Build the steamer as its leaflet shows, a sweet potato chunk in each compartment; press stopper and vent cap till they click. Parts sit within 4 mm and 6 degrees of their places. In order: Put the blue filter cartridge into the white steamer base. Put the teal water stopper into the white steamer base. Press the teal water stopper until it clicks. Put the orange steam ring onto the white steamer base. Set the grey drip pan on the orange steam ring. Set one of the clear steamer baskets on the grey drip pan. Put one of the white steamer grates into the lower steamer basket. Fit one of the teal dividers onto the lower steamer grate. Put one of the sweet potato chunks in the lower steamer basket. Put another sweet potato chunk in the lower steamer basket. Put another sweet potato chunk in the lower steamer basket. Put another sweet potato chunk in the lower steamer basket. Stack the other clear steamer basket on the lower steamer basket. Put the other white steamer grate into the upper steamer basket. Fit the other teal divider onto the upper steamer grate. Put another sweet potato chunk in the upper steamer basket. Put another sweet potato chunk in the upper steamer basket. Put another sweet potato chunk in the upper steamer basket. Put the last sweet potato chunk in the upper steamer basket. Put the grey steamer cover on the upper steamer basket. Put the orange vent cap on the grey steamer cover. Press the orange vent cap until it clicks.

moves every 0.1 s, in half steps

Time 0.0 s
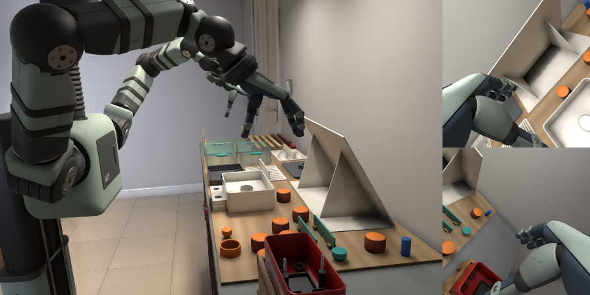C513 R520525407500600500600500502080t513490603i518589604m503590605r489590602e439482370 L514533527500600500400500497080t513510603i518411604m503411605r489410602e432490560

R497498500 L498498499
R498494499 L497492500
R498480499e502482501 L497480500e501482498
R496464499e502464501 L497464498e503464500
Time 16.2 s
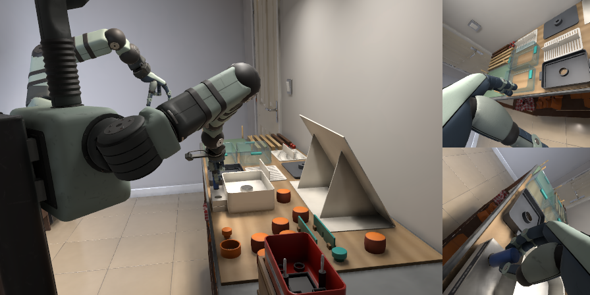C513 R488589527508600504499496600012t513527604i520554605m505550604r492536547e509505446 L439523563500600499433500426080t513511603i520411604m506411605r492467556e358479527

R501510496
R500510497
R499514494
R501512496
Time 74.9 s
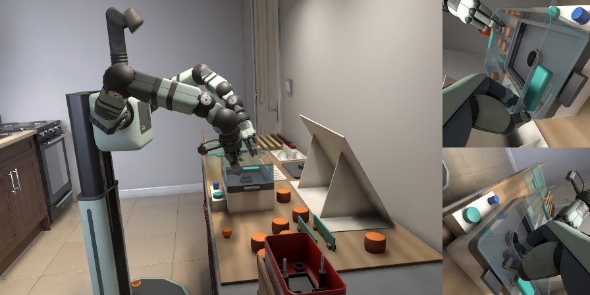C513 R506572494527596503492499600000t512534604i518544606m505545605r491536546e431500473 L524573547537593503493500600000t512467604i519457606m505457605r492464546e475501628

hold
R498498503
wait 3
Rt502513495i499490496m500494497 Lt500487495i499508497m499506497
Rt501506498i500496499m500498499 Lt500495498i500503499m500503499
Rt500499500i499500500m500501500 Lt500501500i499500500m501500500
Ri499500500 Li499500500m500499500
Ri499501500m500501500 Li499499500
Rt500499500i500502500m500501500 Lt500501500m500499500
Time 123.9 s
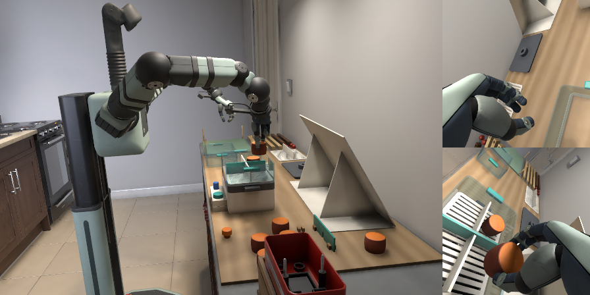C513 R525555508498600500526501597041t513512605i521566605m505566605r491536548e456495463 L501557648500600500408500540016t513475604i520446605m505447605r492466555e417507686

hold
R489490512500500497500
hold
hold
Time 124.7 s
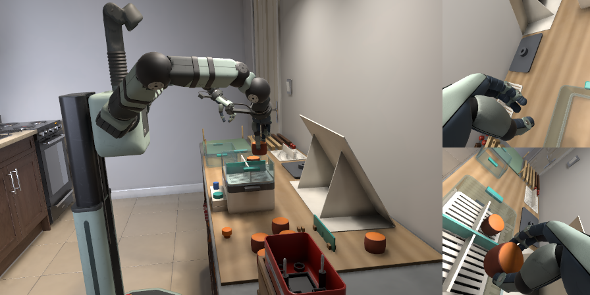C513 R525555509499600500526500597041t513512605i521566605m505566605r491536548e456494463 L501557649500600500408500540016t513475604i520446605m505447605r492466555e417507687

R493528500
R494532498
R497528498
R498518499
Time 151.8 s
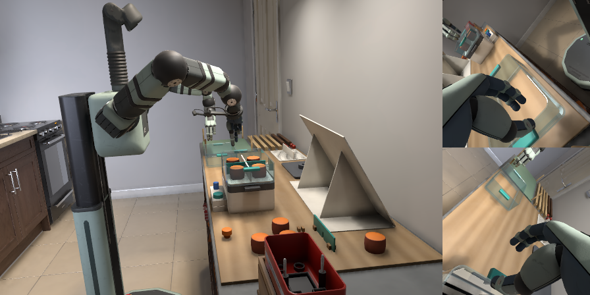C513 R505562555502600499511500599049t513508604i520570605m505570605r491534555e464494472 L477584677500600499490501599022t512478604i520443605m505444605r492466555e420512687

R497518601502492501500 L498498499
R499524598500492500500e551514580
R496528598501492498500
R496530598503492500500
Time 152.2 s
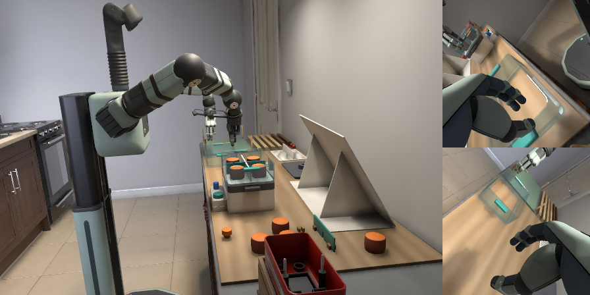C513 R504568578501600500504500600049t513508604i520570605m505570605r491534555e475495491 L477584677500600500490500599022t512478604i520443605m505444605r492466555e420512687

R496528598502492501500
R496528598500492500500
R496528598501490498500
R496528598503492500500
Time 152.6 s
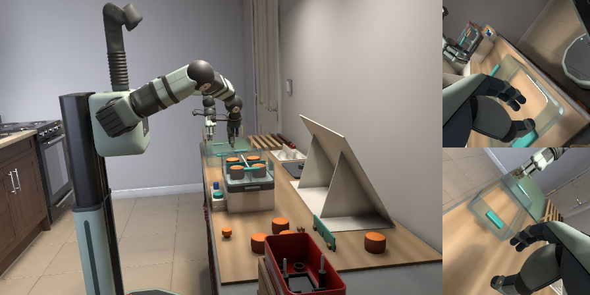C513 R504575601501600500497500600049t513508604i520570605m505570605r491534555e480500512 L477584677500600499490500599022t512478604i520443605m505444605r492466555e420512687

R497530596502492501500
R497530596500492500500
R495528593500492500500
R495522575500494500500
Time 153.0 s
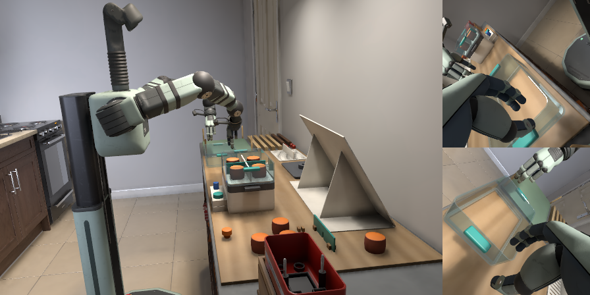C513 R503581622499600499491501600049t513508604i520570605m505570605r491534555e479508535 L477584677500600499490500599022t512478604i520443605m505444605r492466555e420512687

R498516555501496498500
R499506526
hold
R498498496
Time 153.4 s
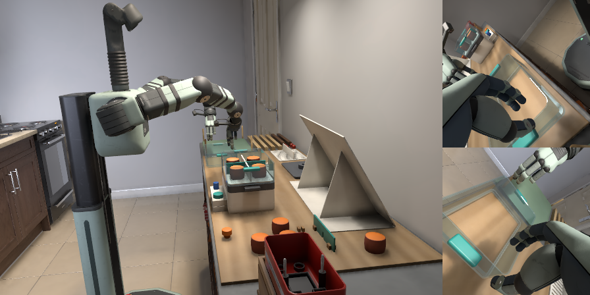C513 R503583628500600500490500599049t513508604i520570605m505570605r491534555e477512543 L477584677500600500490500599022t512478604i520443605m505444605r492466555e420512687

hold
R497502498t500502500i500498500m500498500 L497502498
R497524493t500506500i500495500m500495500 L496524499
R495546489499500502500t500509500i500492500m500492500 L494544501503498500500
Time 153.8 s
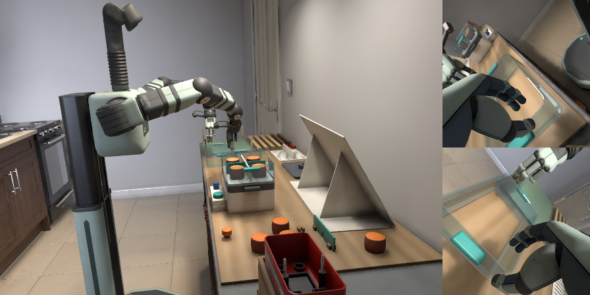C513 R503587627500600500490500600043t513511604i520566605m505567605r491534555e477513543 L477588677500600500490500599022t512478604i520443605m505444605r492466555e420513688

R497552490t500511500i500490500m500490500e507544505 L497550500
R498544496t500501500i500499500m500499500 L500544497
R498526496t500506499i500497499m500497499r500500499 L498526496
R495508497t500501500i500497500m500497500r501500500
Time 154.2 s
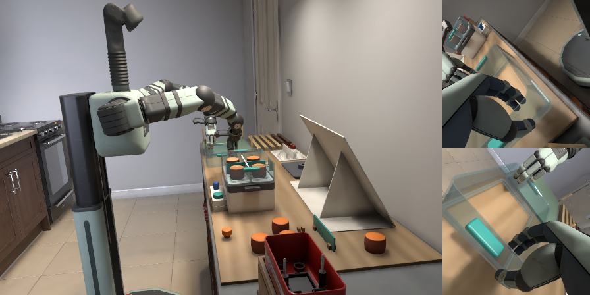C513 R503595627499600499490501599029t513519604i520560605m505561605r491534555e479520543 L477596677500600501489499599022t512478604i520443605m505444605r492466555e420516688

Rt500503500i500495500m500495500r500500501
Rt500499500i500501500m500501500r500500501 L497496498
Rt500505499i500499499m500498499r500500499
Rt499500500i500499500m500498500r500500499
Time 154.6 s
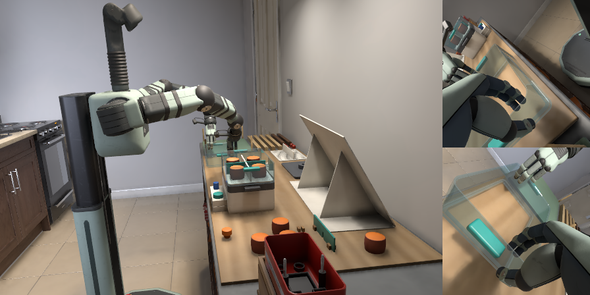C513 R503595627499600499490501600024t513521604i520558605m505558605r492534555e479520543 L477595677500600501489499599022t512478604i520443605m505444605r492466555e420516688

R500498497t500499500i500501500m500500501
Rt500503500i500499500m500499500
R498498496t501508499i499496500m500497499r500500498
Rt501511498i499495499m500495498
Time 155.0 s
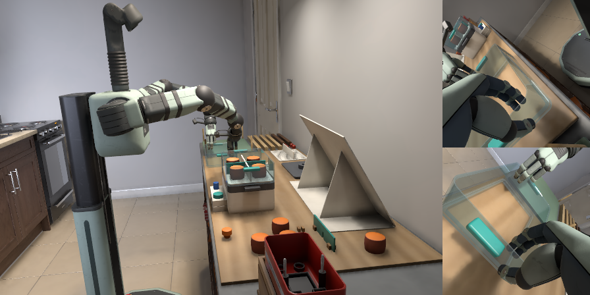C513 R503595627499600499490501599017t513525603i520556605m505556605r492534554e479520543 L477595677500600501489499599022t512478604i520443605m505444605r492466555e420516688

Rt500498501i500501501m500500501r500500501
Ri501502501m500502501
Rt499498502i501499501m500499501 Lt500497500i500503500m500503500
Rt500504500i500494500m500495500 Lt500496500i500504500m500504500
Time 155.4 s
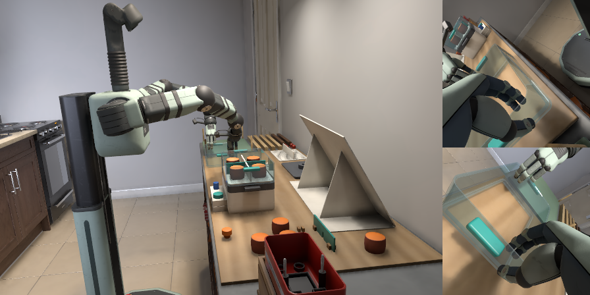C513 R503595627499600499490501599018t513524605i520555606m505555605r492534555e479520543 L477595677500600501489499599019t513477604i520445605m505445605r492466555e420516688

Rt500506500i500494500 Lt500496500i500504500m500504500
Rt500506500i500494500m500495500 Lt500496500i500504500m500504500
Rt500505500i500494500m500495500 Lt500497500i500504500m500504500
Rt500505500i500493500m500495500 Lt500497500i500504500m500504500
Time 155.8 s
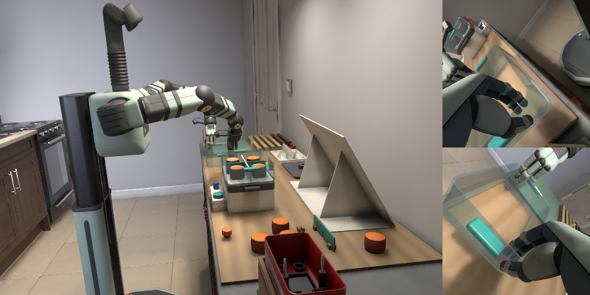C513 R503595627499600499490501599004t513531605i520548606m505548605r492534555e479520543 L477595677500600501489499599009t513472604i520450605m505450605r492466555e420516688

Rt500505500i500493500m500495500 Lt500497500i500505500m500504500
Rt500505500i499498499m500494500 Lt500496500i500505500m500504500
Rt500504498i498495498m500498499 Li500505500m500504500
Rt501511495i498493497m500496497r500500498 Lt500496500i500504500m500505500
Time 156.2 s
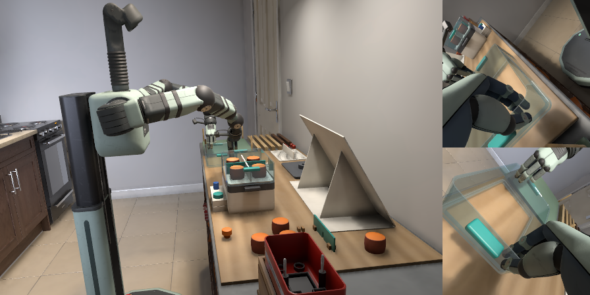C513 R503594627499600500490500599000t513533605i520544606m505545606r492534555e479520543 L477595677500600501489499599001t513468604i520454606m505454606r492466555e420516688

Rt502517492i498491496m499494495 Lt500496500i499500500m500499500
Rt502518492i498491496r500500497 Lt500498500i499501499m500501499
Rt502517493 Lt500495498i499505498m500504498
Rr500500498 Lt501489495i498509497m499508496r500500498
Rr500500498 Lt502485493i498511496m499510495
Rr500500498 Lr500500497
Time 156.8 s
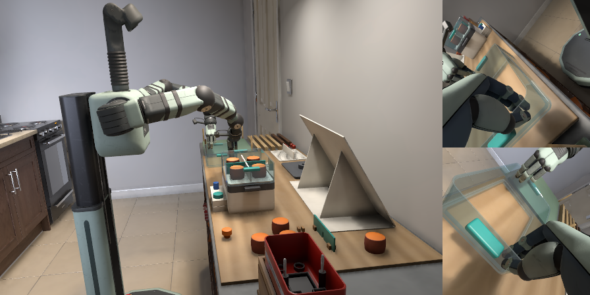C513 R503595627499600499490500600000t513533604i520544606m505544604r492534551e479520543 L477595677500600501489499599000t513466604i520456606m505455605r492466554e420516688

Lt502486494
Rm500495498r500500498 Lr500500498
Lr500500498
Lr500500498
Rt501517493r500501499
R499482494 L497482498r500500498
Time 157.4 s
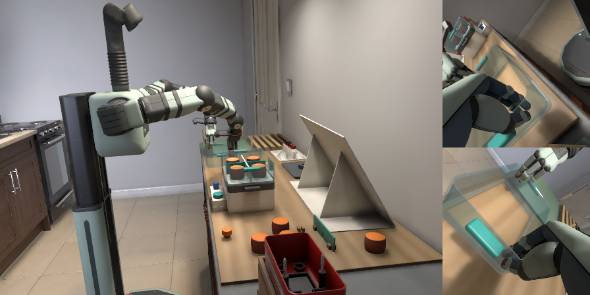C513 R503594627499600499490501600000t513533604i520544606m505545605r492534548e479520543 L477595677500600501489499599000t513466604i521456606m505455605r492466550e420516688

R500456490 L497456493
R503438472r500501499 L500440476
R508436444 L503438448m499508496r500499499
R513442423 L506444426
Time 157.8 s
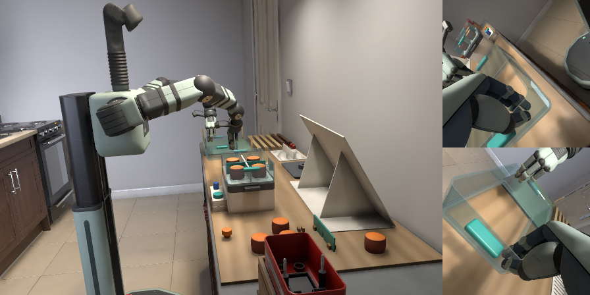C513 R504582620499600499490500600000t513534604i520544606m505545605r492535547e480511536 L478583669500600500489500599000t513466604i521456606m505455605r492466548e418513688

R514452412 L510452417
R516456408 L513456413r500499499
R516458408 L511460412
R515460410 L510460414
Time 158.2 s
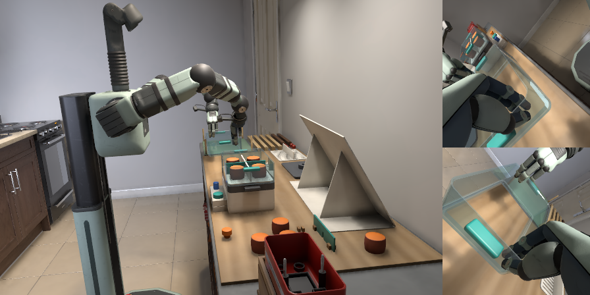C513 R508573600499600500490500600000t513534604i520544606m505545605r492536547e481502519 L482574650500600501489500599000t513466604i521456606m505455605r492464547e418511687

R513458409500498500500e494478427 L510458414
R516458408 L510458414
R516458408 L511460412502500501500
R516458406 L511460412
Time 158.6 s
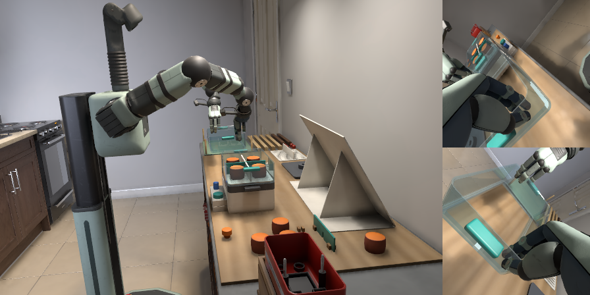C513 R512564582499600500489500599000t513534604i520544606m505545605r492536547e478497503 L486565631500600501489499599000t513466604i521456606m505455605r492464547e424505684

R516458406 L510460411
R515460407 L510460411
R515460407 L510460414
R516458408 L510460414
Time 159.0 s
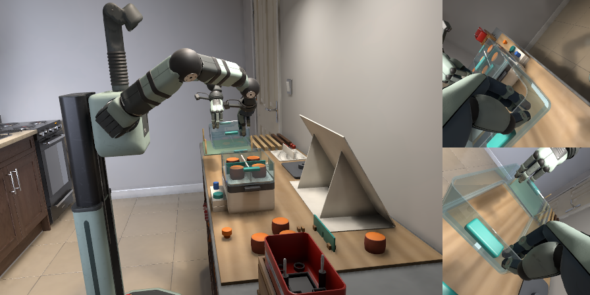C513 R515556563499600500489500599000t513534604i520544606m505545605r492536547e472492490 L489556612500600501489499599000t513466604i521456606m505455605r492464547e432498677

R516458408 L511462412e547474458
R516462406 L513464413e549476452
R517468404 L512468410i496511495e550478447
R518476402 L512478408503500500500
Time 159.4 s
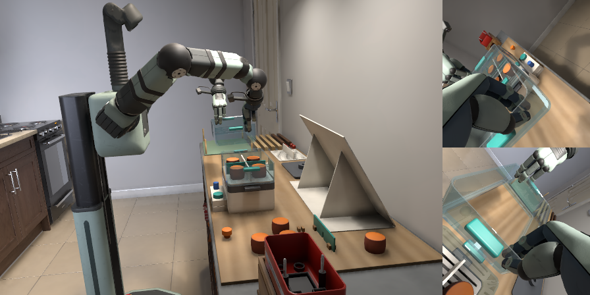C513 R519548543499600500490500599000t513534604i520544606m505545605r492536547e466489481 L493549592500600501489499599000t513466604i520455606m505455605r492464547e442492667

R517486401 L512488408
R517492401 L513494409
R517494401 L513496409
R515496403500500497500 L513496409
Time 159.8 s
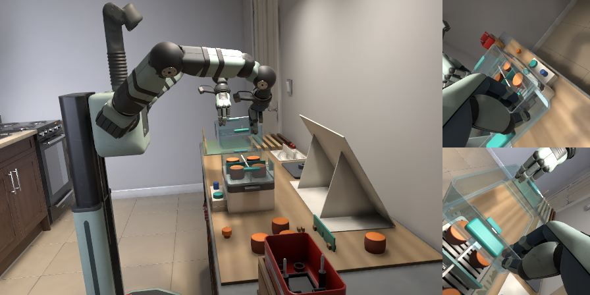C513 R523547522499600500490500599000t513534604i520545606m505545605r492536547e462488475 L497548571500600501489499599000t512466603i519455606m505455605r492464547e453488652

R515496403 L512496408
R515496403 L512498408e539504422
R515496403 L512500408e537508418
R513508420 L509510425
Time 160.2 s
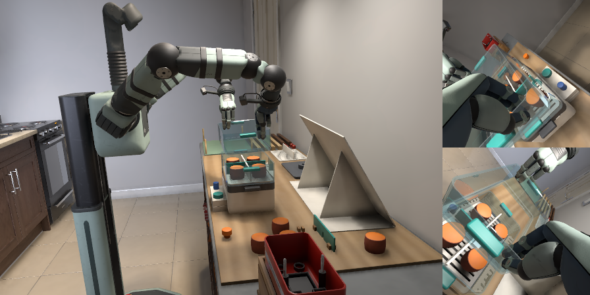C513 R527547501500600501490499599000t513534604i520544606m505545605r492536547e461489473 L501548550500600501489499599000t512466603i519455606m505455605r492464547e461487635

R508524447 L505526452
R503526472 L501526478
L497512498
hold
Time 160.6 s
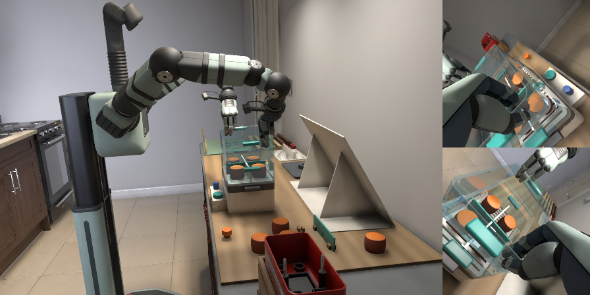C513 R528551496499600501490499599000t513534604i520544606m505545605r492536547e462491472 L502552545500600501489499599000t512466603i519455606m505455605r492464547e464489628

R497496500 L495500507
hold
R500500497499500502500 L498504503
R500504497 L498508503499500502500
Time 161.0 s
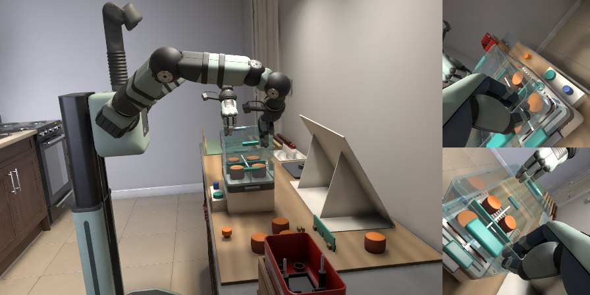C513 R528552496499600500489500599000t513534604i520545606m505545605r492536547e462491472 L502552545500600501489499599000t512466603i519455606m505455605r492464547e464490628

R500506497496500502500 L497510505498500503500
R498508499496500502500 L498510506498500503500
R497508500 L495510507
R498508499497502500500 L497510505499500502500
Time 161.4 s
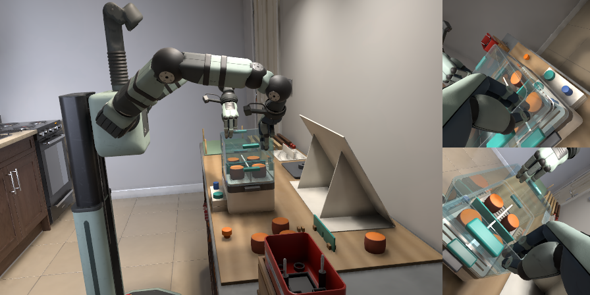C513 R528554496497600499490501599000t513534604i520545606m505545605r492536547e463492473 L502555545498600499489501599000t512466603i519455606m505455605r492464547e465491629

R497508498 L495512504
R498508499 L497512505
R497508500500500500500 L495510507t502487495
R497508500 L495510507
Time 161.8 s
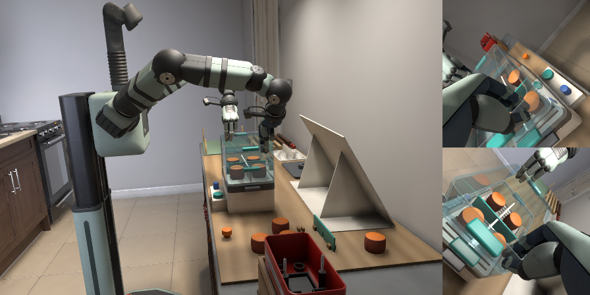C513 R528556496497600498490501599000t513534604i520545606m505545605r492536547e464492473 L502557545498600499489501599000t512466604i519456605m505455605r492464547e466493629

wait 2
R498502499
hold
R496498502 L499498502500500500500
hold
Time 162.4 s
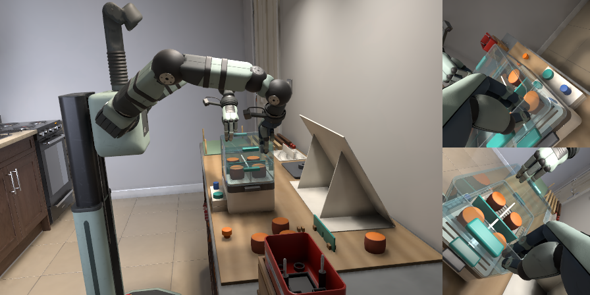C513 R528556496497600498490501599000t513534604i520544606m505545605r492536547e464493473 L502557545498600499489501599000t512466604i519456605m505456605r492464547e466493629

hold
Lt501486494i498509496
Rt500514495i498492497m500496498 Lt501488495i499508497m500506497
Rt500506498i499497499m500498499 L496500502t500495498i500503499m500503499
Rt501500500i500501500m500501500 Lt501500500i499500500m499500500
Rt500500499 Lt500501500i499499500m500499500
Rt500500499i500502501m500501500
Rt500500499m500501500 Lt500501500i500499500m500499500
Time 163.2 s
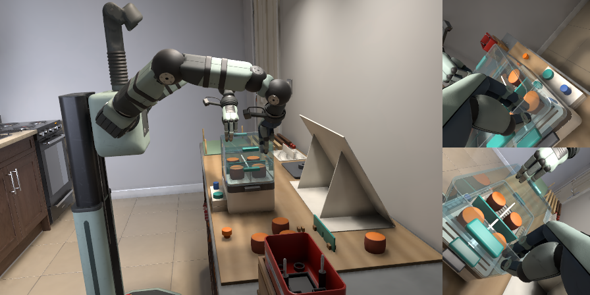C513 R528556496497600498490501600001t513532604i520545606m505546605r492536547e464492473 L502557545498600499489501599002t512468604i519454606m505454605r492464547e466493629

Rt500498500i500504501m500503500 Lt500502500i500498500m500498500
Rt500494500i499508499m500506500r500499502 Lt500506500i500492499m500493499r500501502
Rt500492500i499513498m500507500r500499504 L498498503m500493500r500501504
R498498503t500495500i500508498r500499505 Lt501504500i501495500r500502505
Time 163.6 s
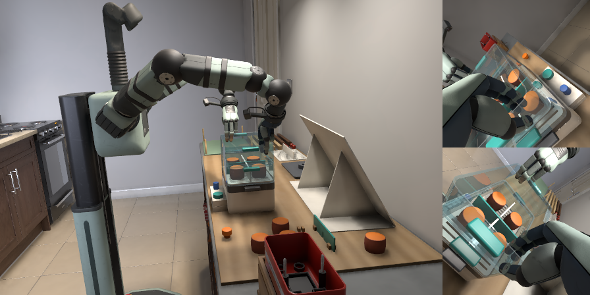C513 R528556496497600498490501600015t513526604i519554605m505553605r492534550e464493473 L502557545498600499489501599013t512474604i519448605m505448605r492465550e466493629

Ri501503499m500502500r500499505 Lr500501505
Ri501498500r500499504 Lm501499500r500500504
R496496502 Lr500500503
R497476500 L496476502502500501500
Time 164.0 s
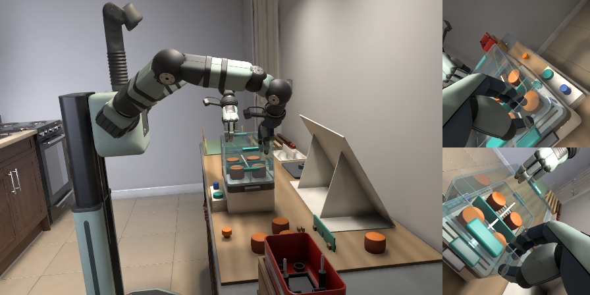C513 R528556496497600498490501599017t513525604i520554605m505554605r492533555e464492473 L502557545498600499489501599015t513474604i520447605m505446605r492466555e466493629

R498448499 L494450505
R497442500 L494446505
R496454502 L495456504
R498474503 L496474502
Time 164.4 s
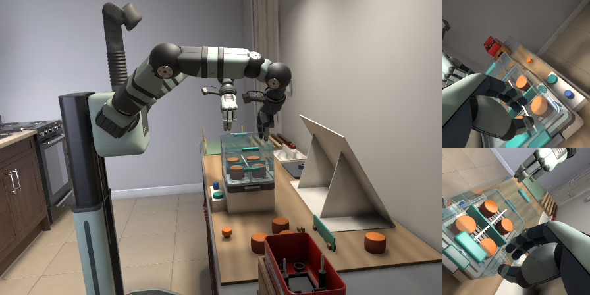C513 R528545496497600498490502599017t513525604i520554605m505554605r492533555e462489475 L501546546498600499489501599015t513474604i520447605m506446605r492466555e463488629

L499490502
hold
hold
hold
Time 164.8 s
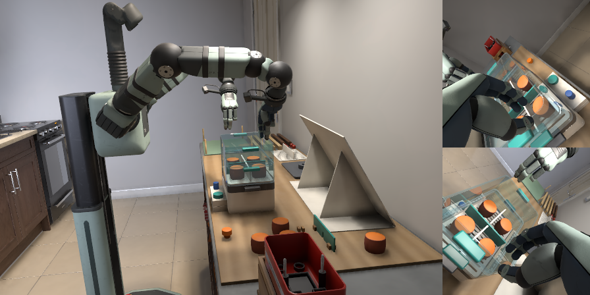C513 R528545496497600498490502599017t513525604i520554605m505554605r492533555e462488475 L502546545497600499489500599015t513474604i520447605m506446605r492466555e462487629

hold
R495496504
R494496505 L497498505
hold
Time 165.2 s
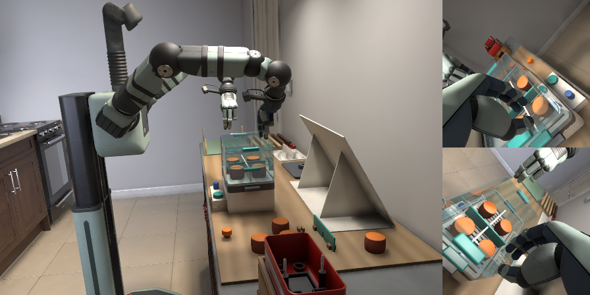C513 R527545496497600498490502599017t513525604i520554605m505554605r492533555e462488475 L501546546497600499489500599015t513474604i520447605m506446605r492466555e462487629

hold
R498498503
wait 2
B499502493
B498506481
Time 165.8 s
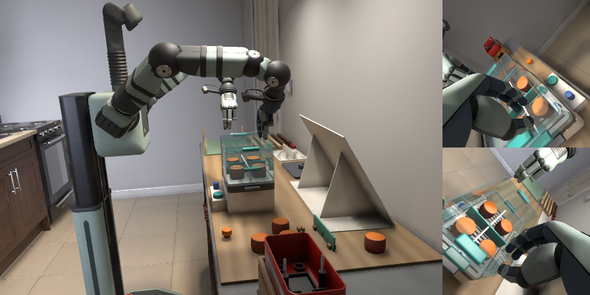C513 R526545495497600498492502600017t513525604i520554605m505554605r492533555e461488475 L501546545497600499491500600015t513474604i520447605m506446605r492466555e463487629

B497511467
B496516454
B496520443
R495498504 B495522435
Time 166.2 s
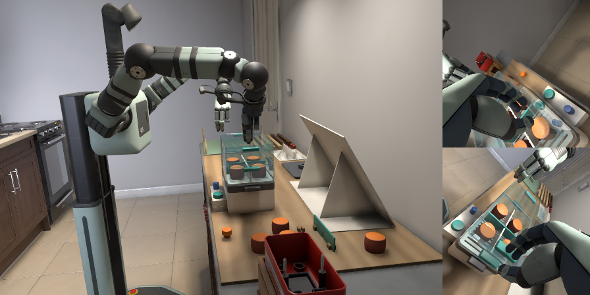C513 R512544482497600499507502600016t513525604i520554605m505554605r492533555e447488472 L494546536497600500506500600015t513474604i520447605m506446605r492466555e469487625

B495523430
B495524429
B495523431
L499500504 B495522434
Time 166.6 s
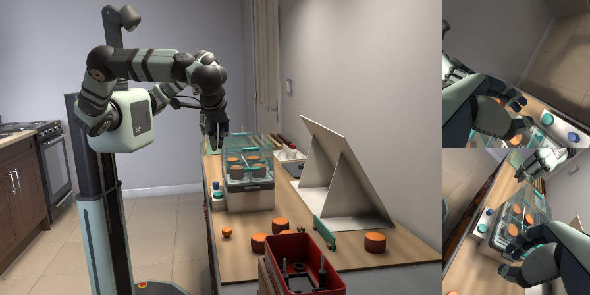C513 R489545468496600500528501596016t513525604i520554605m505554605r492533555e423488472 L483546524497600500527500596015t513474604i520447605m506446605r492466555e477487617

B495519442
B496516453
B497511466
B498507479
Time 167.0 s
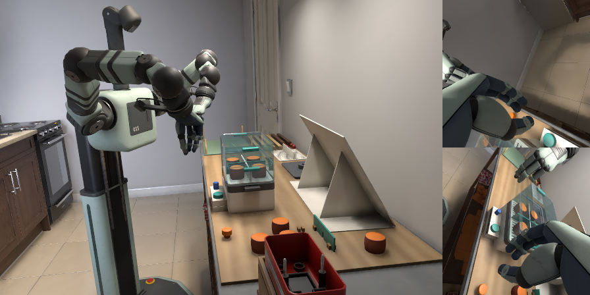C513 R473545462496600500541502591016t513525604i520554605m505554605r492533555e407488476 L475546518497600501540500592015t513474604i520447605m506446605r492466555e482487610

hold
hold
hold
hold
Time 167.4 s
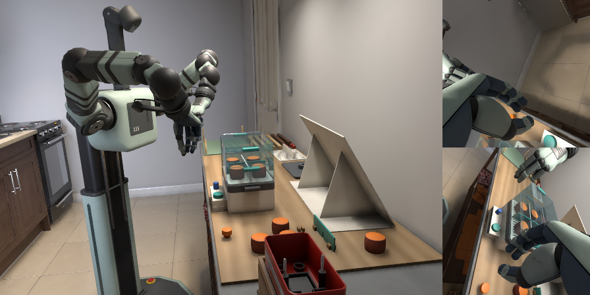C513 R473545462496600500541501591016t513525604i520554605m505554605r492533555e405488476 L475546518497600501540500592015t513474604i520447605m506446605r492466555e483487609

hold
L516498529500490500500t500502501i500499500m500499500
L535498554500478500500
L550498575500470500500i500499500
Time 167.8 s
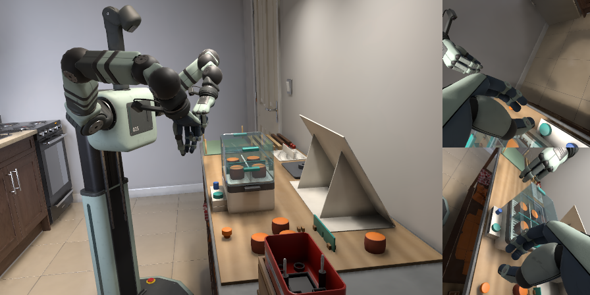C513 R473545462496600500541501591016t513525604i520554605m505554605r492533555e405488476 L480546526497600501530500596018t513476605i520446605m506445605r492466555e484487616

L558498588500466500500
L559498589498464499500
L559500589501464498500e506510585
L559504589501464498500
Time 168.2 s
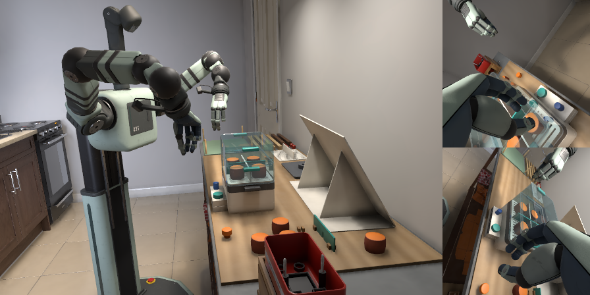C513 R473545462496600500541502591016t513525604i520554605m505554605r492533555e405488476 L494546545498600500502500600018t513476605i520446605m506445605r492466555e486487636

L560510587500464500500
L560518587500464500500
L559524586501466498500
L559528586501466498500
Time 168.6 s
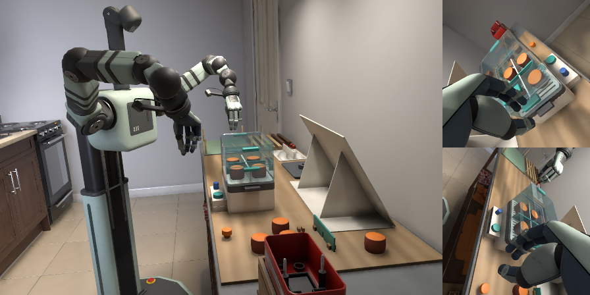C513 R473545462496600500541502591016t513525604i520554605m505554605r492533555e405488476 L508551565498600500475500597018t513476605i520446605m506445605r492466555e484491653

L557530585500466500500
L558532583500466500500e493536554
L558532583501466498500e492538549
L558532583501464498500
